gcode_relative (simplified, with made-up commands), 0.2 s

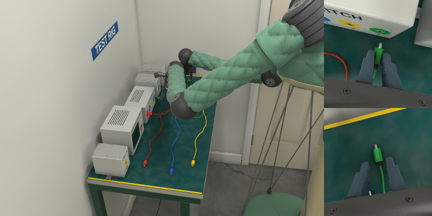R 757 -367 831, 10 -40 -91, -97 -25 0, 28. L 799 -78 841, 40 11 -91, 25 -97 0, 14. Base. Camera 23 1317 1878, 40 -72 -57, -89 -46 -5

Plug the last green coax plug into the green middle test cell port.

T1 G91 G1 X1.3 Y-4.9 Z-11.3 A0.1 B-0.2 C0.0 S28.0
T2 G91 G1 X5.6 Y5.3 Z-1.5 A-0.3 B0.0 C-0.3 S0.0
